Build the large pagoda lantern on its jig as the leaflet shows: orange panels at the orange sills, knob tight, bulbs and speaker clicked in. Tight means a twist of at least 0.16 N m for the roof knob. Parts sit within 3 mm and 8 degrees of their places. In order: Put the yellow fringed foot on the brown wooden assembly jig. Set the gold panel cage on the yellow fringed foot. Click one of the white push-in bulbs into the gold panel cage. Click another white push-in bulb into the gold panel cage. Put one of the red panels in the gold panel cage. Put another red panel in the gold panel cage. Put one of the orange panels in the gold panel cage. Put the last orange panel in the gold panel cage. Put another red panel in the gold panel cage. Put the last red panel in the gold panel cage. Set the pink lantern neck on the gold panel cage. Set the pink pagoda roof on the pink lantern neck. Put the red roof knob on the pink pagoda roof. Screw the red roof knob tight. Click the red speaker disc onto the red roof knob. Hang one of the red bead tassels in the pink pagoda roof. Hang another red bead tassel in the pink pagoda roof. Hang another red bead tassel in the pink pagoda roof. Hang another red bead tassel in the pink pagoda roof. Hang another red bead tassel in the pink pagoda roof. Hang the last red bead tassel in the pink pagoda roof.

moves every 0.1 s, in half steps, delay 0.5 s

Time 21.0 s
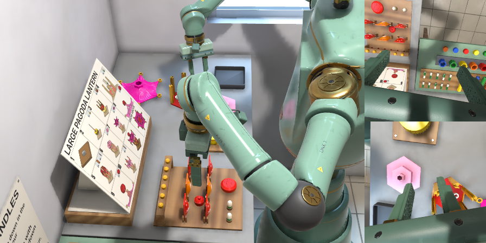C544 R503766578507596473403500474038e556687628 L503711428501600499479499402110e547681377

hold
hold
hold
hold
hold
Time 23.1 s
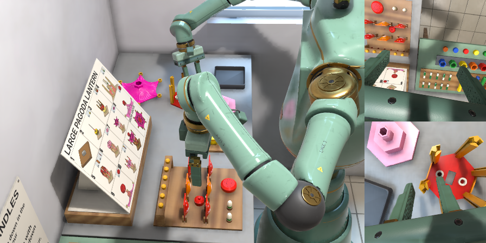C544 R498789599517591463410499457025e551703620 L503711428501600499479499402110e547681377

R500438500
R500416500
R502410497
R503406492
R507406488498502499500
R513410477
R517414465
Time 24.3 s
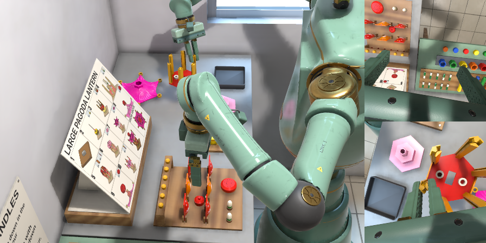C544 R499759596517591463410499457011e558686629 L503711428501600499479499402110e547681377

R547454402498502499500
R548456401
R548458401
R548458401
R545466404
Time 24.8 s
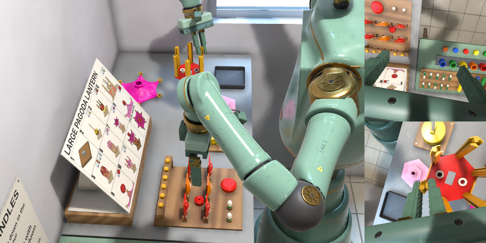C544 R507741580517592463410499457011e562678632 L503711428501600499479499402110e547681377

R536496427
R524528453
R511530478
hold
R501500498
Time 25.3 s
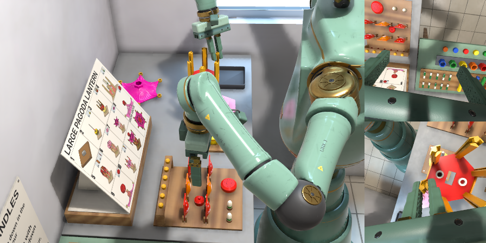C544 R520730555517592463409500458011e558673629 L503711428501600499479499402110e547681377

hold
hold
R497504500
R497512500
R499528502
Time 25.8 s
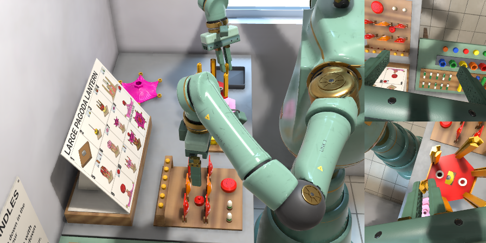C544 R525733544517591463409500458011e554675626 L503711428501600499479499402110e547681377

R502542501
R502560501e494524495
R503574500
R502588501
R503598500
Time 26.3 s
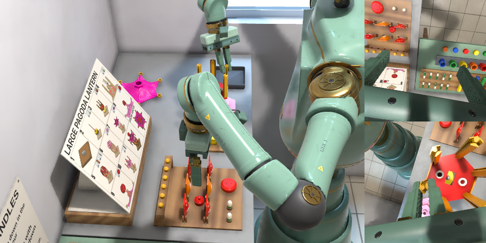C544 R525734544517591463409500458011e553676626 L503711428501600499479499402110e547681377

R503604500
R503600500
R502582501
R502562501
R502544501
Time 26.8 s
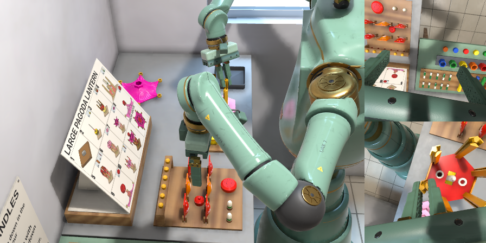C544 R525748544517591463409500458011e552684625 L503711428501600499479499402110e547681377

R502534501
R502520501
hold
hold
hold
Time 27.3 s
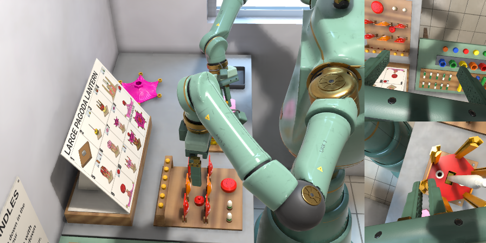C544 R525774544517591463409500458011e551696622 L503711428501600499479499402110e547681377

R503504500501500498515
hold
hold
R500498500
R500484500
R500462500
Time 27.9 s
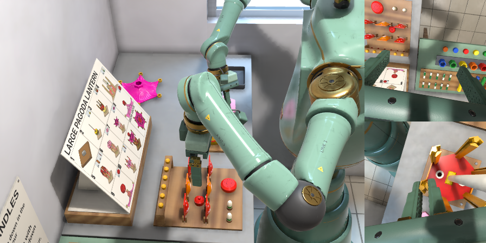C544 R525778544516591462409499458011e551699621 L503711428501600499479499402110e547681377

R496446502502508501503
R490444507506520502500
R480452513512534504510
R474462518518548503500
R470470523520560503507
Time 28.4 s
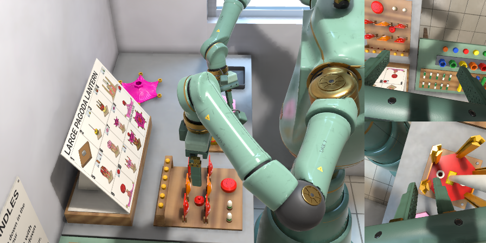C544 R525778544517591463409500458026e551698621 L503711428501600499479499402110e547681377

R471472525522562501500e494468501
R471474525523562500507
R472474527522562497500
R472472527522562494506
R475472526522562491500
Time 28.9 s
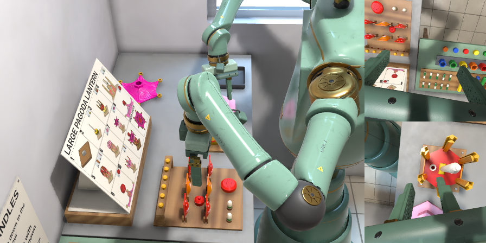C544 R522765547507594467402500480036e552691624 L503711428501600499479499402110e547681377

R476472525520562490507
R476472525520562487500
R479472524518562486507
R480472523515562484500
R480472523513562482507
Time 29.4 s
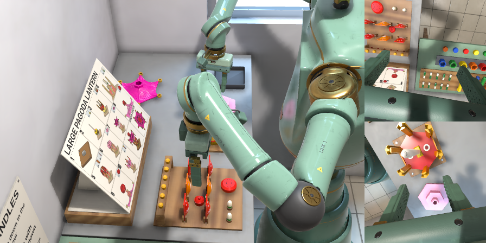C544 R515759553495599484405500530057e549684622 L503711428501600499479499402110e547681377

R480472523512562481500
R481472521510562480507
R481470518507562480500
R481470518504562478506
R482470517501562478500
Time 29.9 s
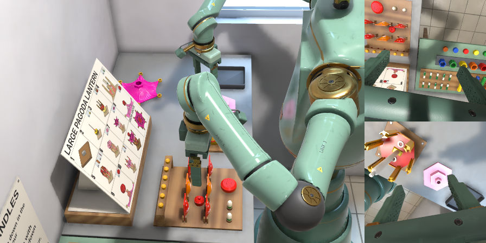C544 R509752559503600502436500577070e544679617 L503711428501600499479499402110e547681377

R481472515499562479507
R479472514497560480500
R480472513496560479507
R479470511493562480500
R477472510489560482506
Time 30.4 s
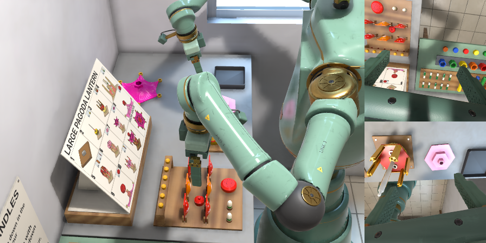C544 R503744565525597502493500600090e541677613 L503711428501600499479499402110e547681377

R477474510489556484500
R484480508491542488500
hold
hold
hold
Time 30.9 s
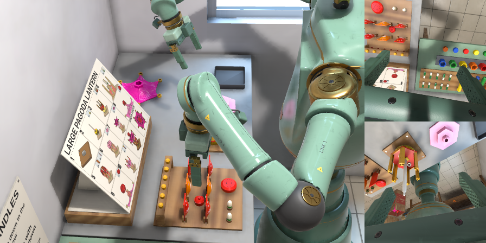C544 R498737568538591483542500591104e540678612 L503711428501600499479499402110e547681377

hold
R502500501500500500500
hold
Re502500501 Le504488498
hold
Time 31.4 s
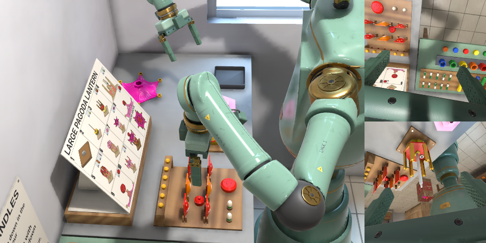C544 R494732570538585463570500571110e541680613 L503711428501600499479499402110e547681377

R500498500e500498500 Le507482498
L502500501
Re500498500 Le507484498
hold
Re502500501 Le507486498
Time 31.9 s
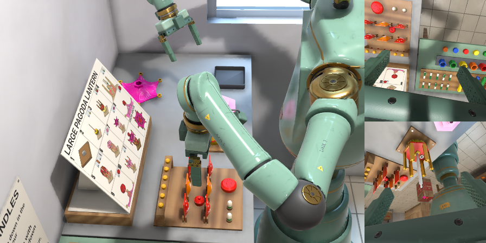C544 R494732570538585463570500571110e541680614 L503711428501600499479499402110e547680377

hold
Re502500501 Le506486499
L502500501
Re502500501 Le506486499
L502502501
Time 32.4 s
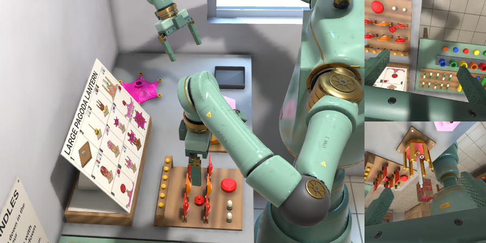C544 R494732570538585463570500571110e541679613 L503711428501600499479499402110e548677376

Le508486499
L502500501
Le507482500
hold
hold
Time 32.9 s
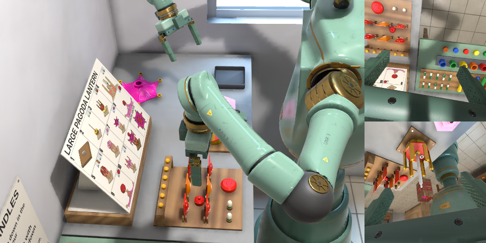C544 R494732570538585463570500571110e541679613 L503711428501600499479499402110e549674376

hold
hold
B500498502
B502490508
B504477519
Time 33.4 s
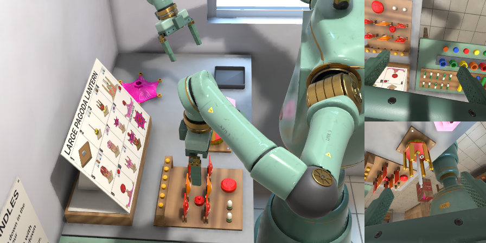C544 R494732570538585463570500571110e541680613 L503711428501600499479499402110e550670376

L501498506500500500500 B506464530
B507454540
B509447546
B510442549
B510442549
B509446546
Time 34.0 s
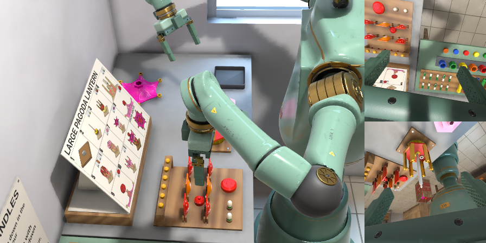C544 R492732570539585464569499573110e539680616 L505711429501600499482499402110e554670379

B508453540
B506463531
B504476520
hold
hold
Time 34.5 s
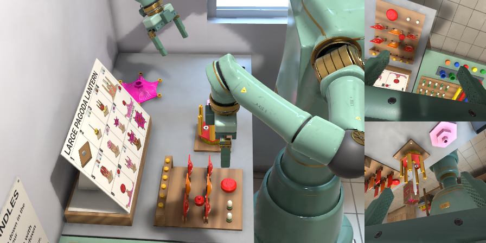C544 R483732580544585471556500583110e522680632 L518711443501600499498499400110e575671400

hold
hold
hold
hold
hold
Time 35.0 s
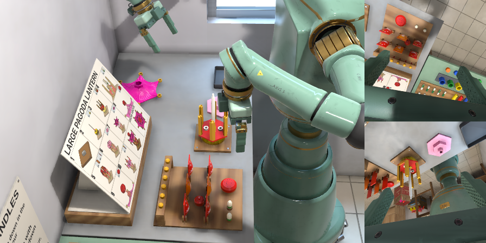C544 R477732586547585475548500588110e510680640 L525711452501600499507499400110e585670415

L501504498500502500493
L499528502500512500500
L498554503500522497489
L498580503499530494500
L496592502499536494490
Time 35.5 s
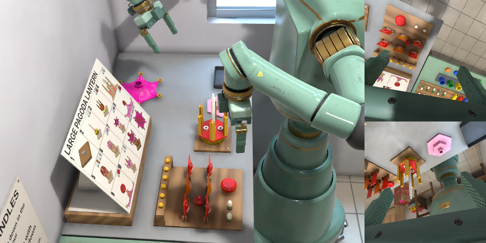C544 R477732585547585475548500588110e510680640 L525711452501600499507499400110e585670415

L495598504500540497500e487524498
L495600504500540497489
L495600504498540496500
L495598504498540496489
Re502500501 L495600504498540496500e465520506
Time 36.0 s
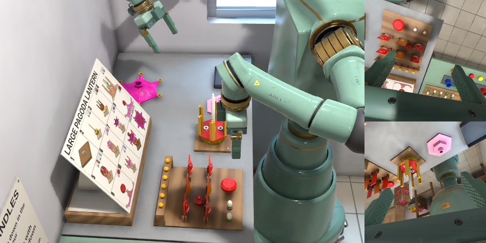C544 R477732585547585475548500588110e510680640 L524721452503600499494499400092e584673414

L495600504497540498490e460524510
L494600501497540498500e456524512
L493598502497540498489
L493598502497540498500
L493598502497540498493e461542515
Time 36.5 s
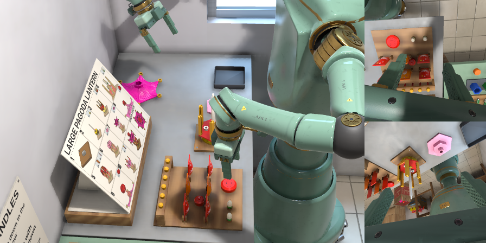C544 R477732585547585475548500588110e510680640 L523747453508600496459500409060e578677415

L496588502496536499500e464542518
L496572502497528500500
L496540502499516502500
hold
L500500500
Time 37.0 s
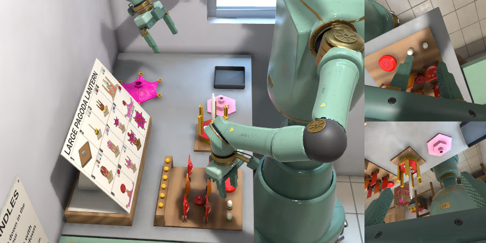C544 R477732585547585475548500588110e510680640 L522771453510599491432500427039e566683418

hold
L503500500
L508512496
L513526492
L510538493
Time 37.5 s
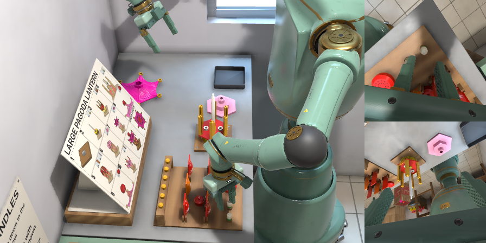C544 R477732585547585475548500588110e510679640 L521788454509599487416500446032e559690422

L505542496
L500538500
L500530500
L500516500
hold
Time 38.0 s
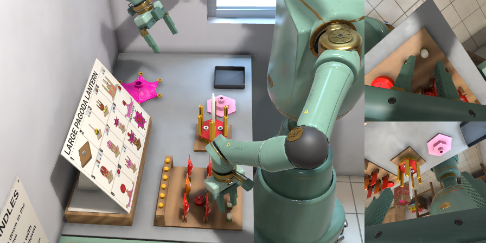C544 R477732585547585475548500588110e510679640 L522791453509599487416500445032e560691421

hold
L502498501500500500468
hold
hold
hold
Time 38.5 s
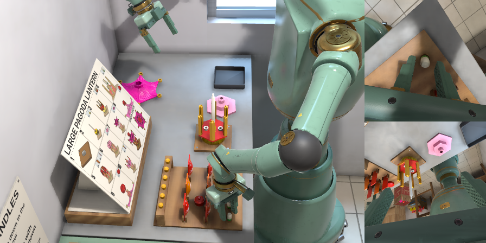C544 R477732585547585475548500588110e510679640 L523800453509599487416500446032e557695423

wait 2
L500478500
L502456501
L500442507
L498444516
L495450534
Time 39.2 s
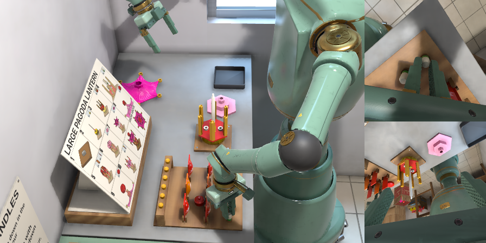C544 R477732585547585475548500588110e510679640 L523800453509599487416500446013e557695423

L492456554e470482513
L486462578e449484524
L483464595e430486540
L483466605e425492549
L483464608e425490556
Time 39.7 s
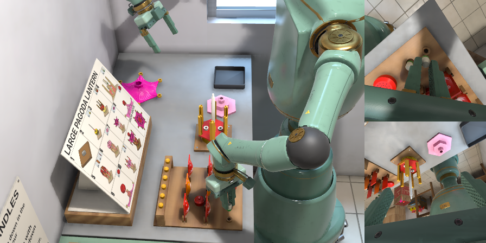C544 R477732585547585475548500588110e510679640 L523789454508599487416500445013e560691421

L483464608
L482464607
L482466607
L482464607
L483464605
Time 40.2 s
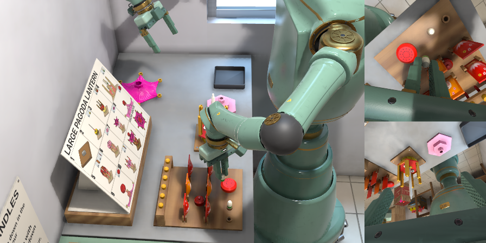C544 R477732585547585475548499588110e510679640 L518778477508599487416500445013e547687428

L483464605
L483464605
L482464607
L482466607501502498500
L484474601
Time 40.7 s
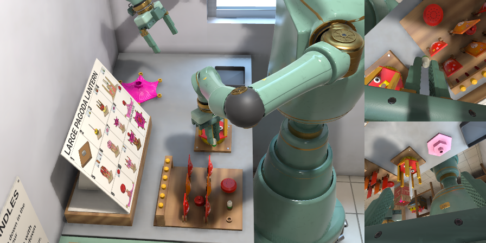C544 R477732585547585475548499588110e510679640 L513769504508599487416500445013e528683447

L489504577
L492532547
L497532518
L499514504
hold
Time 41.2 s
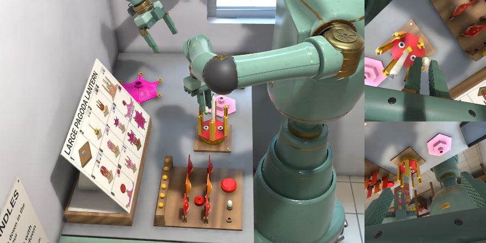C544 R477732585547585475548500588110e510679640 L508761532509599486416500446013e517678471

hold
L507506498
L511516496500502500500
L510534497
L504550498
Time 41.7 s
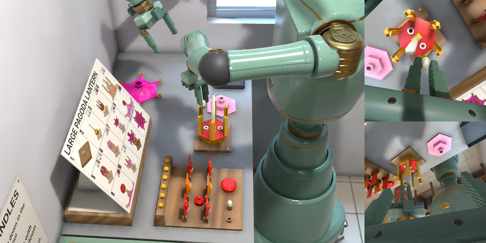C544 R477732585547585475548500588110e510679640 L507765541509599487416500446013e515682482

L501562498
L501564498
L501562498
L501556498
L501536498499500502500
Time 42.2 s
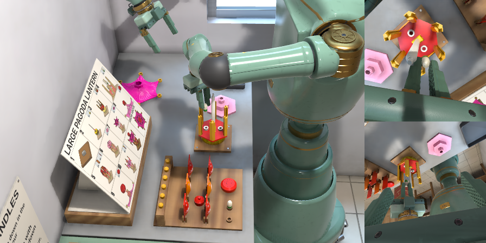C544 R477732585547585475548500588110e510679640 L508770540509599487415500447013e515684482

hold
hold
hold
hold
hold
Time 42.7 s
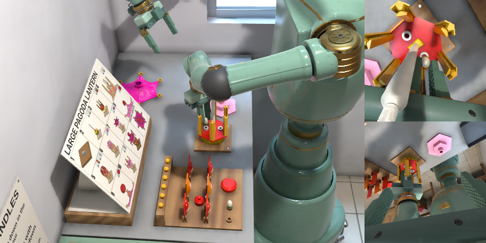C544 R477732585547585475548500588110e510679640 L508785540509599487415501447013e516696484

L502498501
hold
L502498501
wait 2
L500502500
L500508503
L502512501
L502514501
L500516500
L500516500
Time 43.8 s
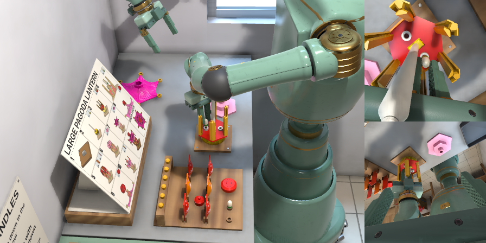C544 R477732585547585475548500588110e510679640 L508786540508599486415500447013e516697485

L501510498
hold
L501502498
L501496498
hold
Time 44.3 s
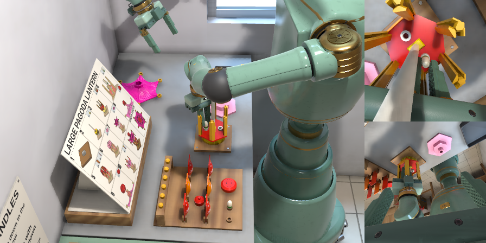C544 R477732585547585475548500588110e510679640 L508789541509599486415500447013e516699486

L500496500
hold
hold
hold
L501492498
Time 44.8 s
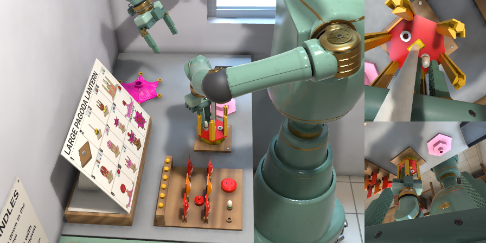C544 R477732585547585475548500588110e510680640 L508789540508599486415500447013e516699486

L501488498
L502496501
L502510501
L502518501
L501518498
L501514498
L501512498
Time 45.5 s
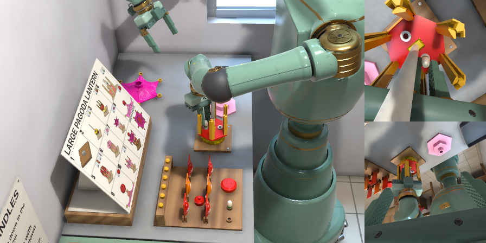C544 R477732585547585475548500588110e510679640 L508788540508599486415500447013e516698485

L501508498
L501504498
L501500498
L501496498
hold
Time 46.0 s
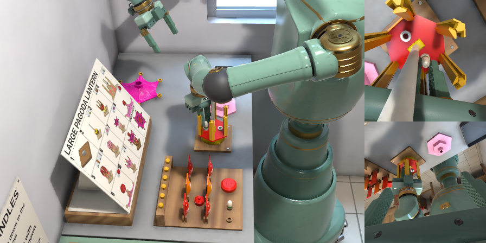C544 R477732585547585475548500588110e510679640 L508789541508599486415500447013e517699486

L500496500
hold
hold
hold
L502492501
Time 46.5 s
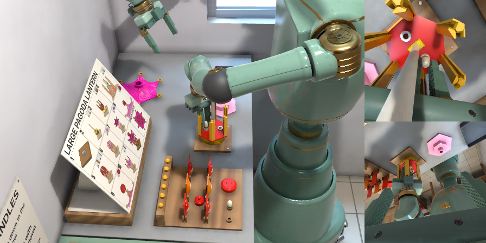C544 R477732585547585475548500588110e510679640 L508789540508599486415500447013e516699485

L502488501
L501494498
L501506498
L500514500
L502514501
L502514501
L501516498
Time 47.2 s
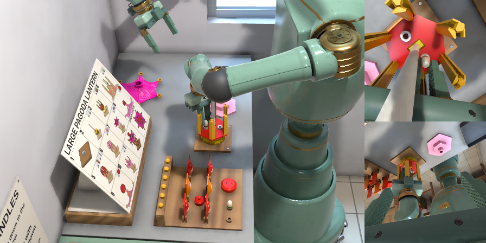C544 R477732585547585475548500588110e510679640 L508788541508599486415500447013e516698485

L501518498
L501516498
L503512500
L503506500
L503500500
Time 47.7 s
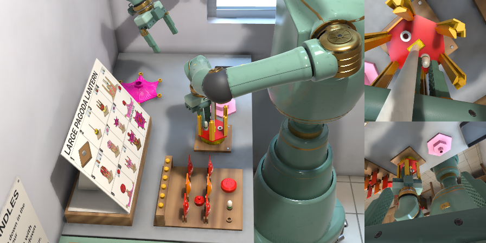C544 R477732585547585475548500588110e510679640 L508789540508599486415500447013e517699486

L501496498501500498500
hold
L500496500
hold
hold
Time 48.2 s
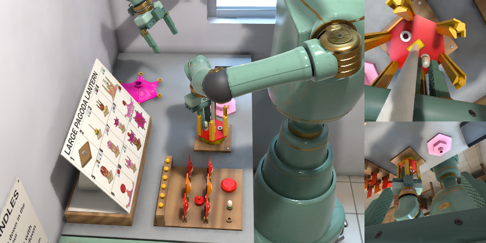C544 R477732585547585475548500588110e510680640 L508789541508599486415499447013e517699486

hold
L503502500
hold
L500502500
L500500500500500500514
L500500500500500500504
hold
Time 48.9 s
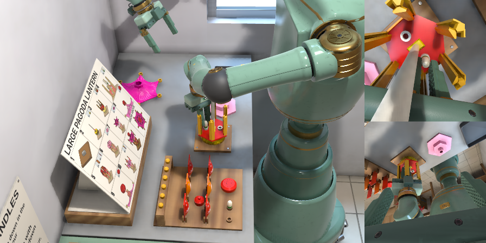C544 R477732585547585475548500588110e510679640 L508789540509599486415500447013e516699485

hold
L503494500
L503470500
L500442500
L502420501
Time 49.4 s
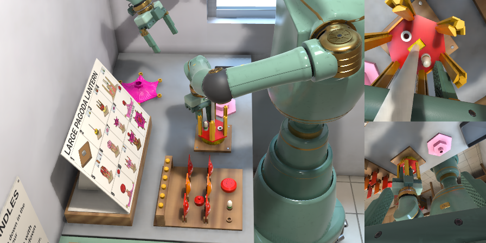C544 R477732585547585475548500588110e510679640 L508789541509599486415500447027e517699486

L503412500
L502408497
L499412492500502500504
L489426469
L477446445498504499500
